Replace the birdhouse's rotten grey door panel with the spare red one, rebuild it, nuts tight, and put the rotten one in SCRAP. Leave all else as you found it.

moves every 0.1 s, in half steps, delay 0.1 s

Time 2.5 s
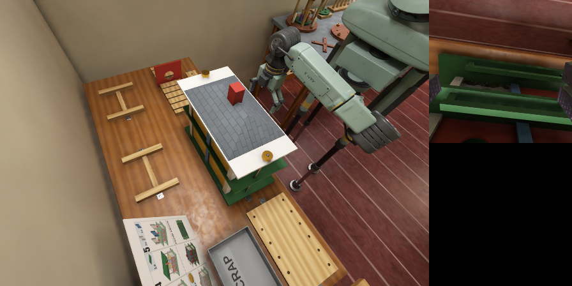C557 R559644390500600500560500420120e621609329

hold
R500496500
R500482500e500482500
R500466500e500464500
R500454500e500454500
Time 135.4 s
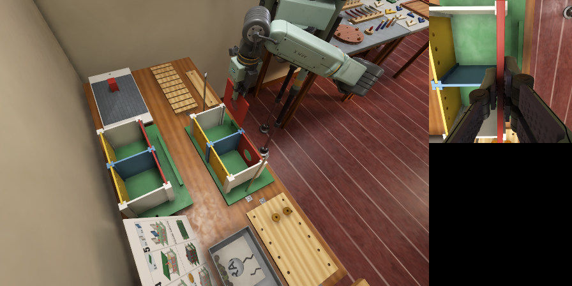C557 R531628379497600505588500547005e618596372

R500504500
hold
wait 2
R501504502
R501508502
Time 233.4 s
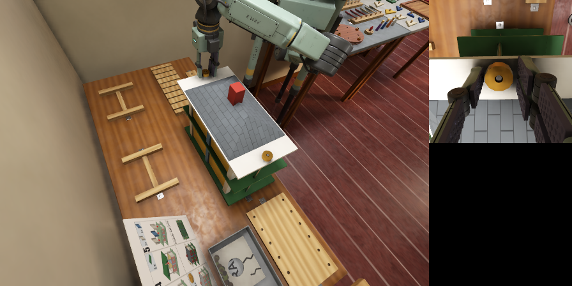C557 R502618396500600500576500565037e586582374

R500500500500392500500e502502499
R500500500500388500500e502502499
R500500500500388500500e500502500
R500500500500392500500e499502498
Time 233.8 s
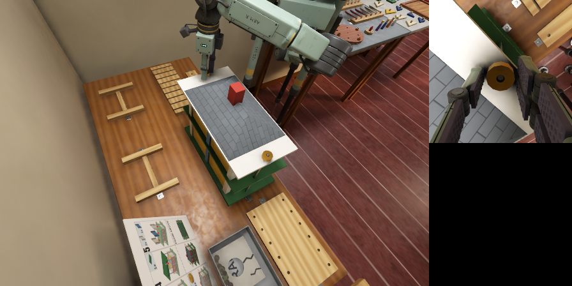C557 R502618396500600500504500600037e586582374

R500500500500388500500e503496503
R500500500500388500500e503498501
R500500500500388500500e498506496
R500500500500388500500e500500500
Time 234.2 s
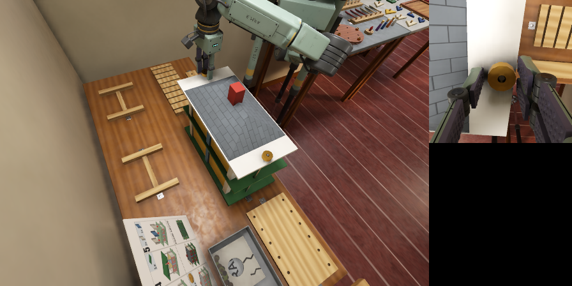C557 R502618396500600500437500577037e586582374

R500500500500388500500e500500500
R500500500500388500500e503496503
R500500500500390500500e503496501
R500500500500388500500e498506496
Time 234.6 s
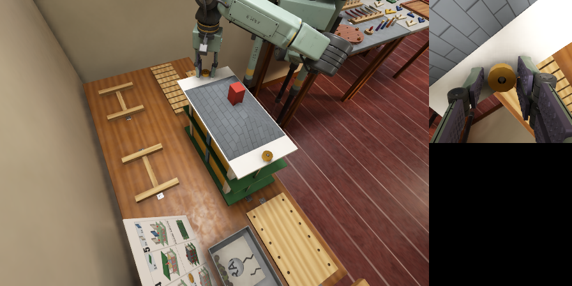C557 R502618396500600500400500505037e586582374

R500500500500388500500e503494503
R500500500500398500486
R500498500500432500500e508480512
R500500500500472500500
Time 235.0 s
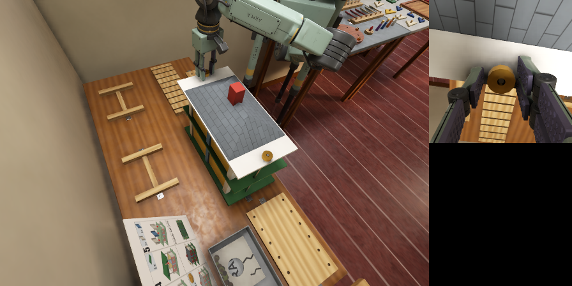C557 R502618396500600500427500431032e588578376

R499502498e498510495
hold
hold
hold
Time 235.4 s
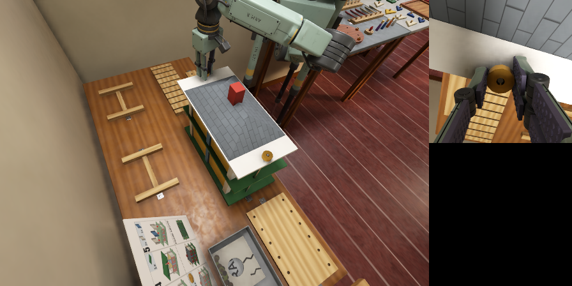C557 R502618396500600500429500429027e587579376

R501500502500500500495
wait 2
R501500502500548500500
R501500502500594500500
R501500502500608500500e478550475
R501500502500610500500
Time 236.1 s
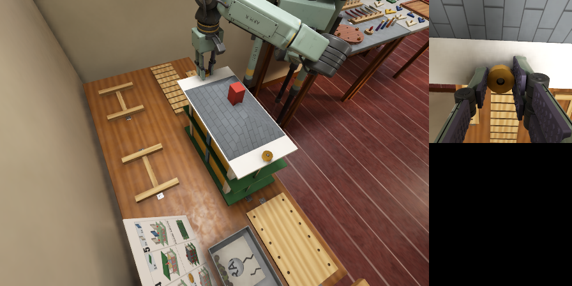C557 R502618396500600500410500457027e585583374

R501500502500612500500e485530487
R503500503500612500500e493516494
R503500503500612500500e500502500
R503500503500616500500e500500500
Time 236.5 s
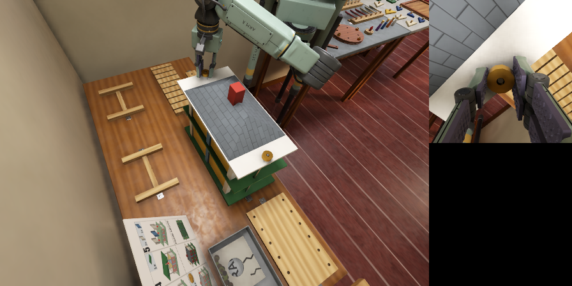C557 R501618396499600500411499546027e582590371

R505500502499612498500e500500500
R505500502499614498500e503498501
R505500502499614498500e500502500
R504500500499614498500e503496501
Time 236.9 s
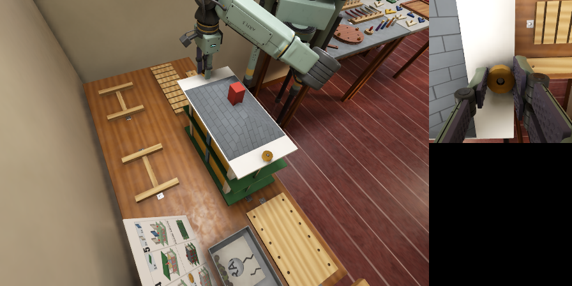C557 R501618396499600500465500594027e582590371

R506500499499612498500e500498500
R506500499499612498500e500498500
R506500499499610498500e503496501
R505500498497614499500e500500500
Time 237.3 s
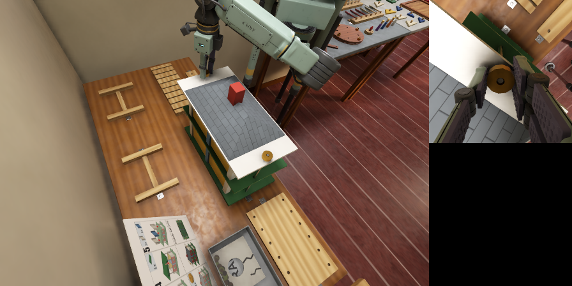C557 R501618396499600501546500589027e582590370

R505500498497612499500e503498501
R505500496497612499500e503498501
R505500496497612499500e503498501
R503500497498610501500e505494502
